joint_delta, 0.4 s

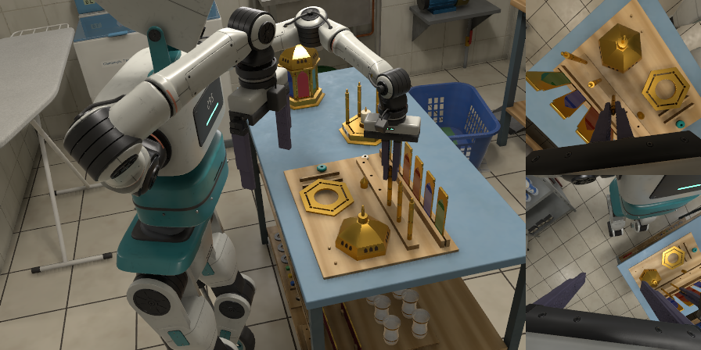R joints 155 48 -116 111 -43 100 -104, 320 -220 402, 0 0 -100, 32 95 0, 128. L joints 101 22 -110 74 -76 77 -50, 549 133 124, 0 0 -100, -99 15 0, 10. Torso joints 390. Base. Camera 534 -1049 982, -21 79 -58, 98 19 -10

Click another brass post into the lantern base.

R500499500501500500501500 L537519496521522517497490 B500500500
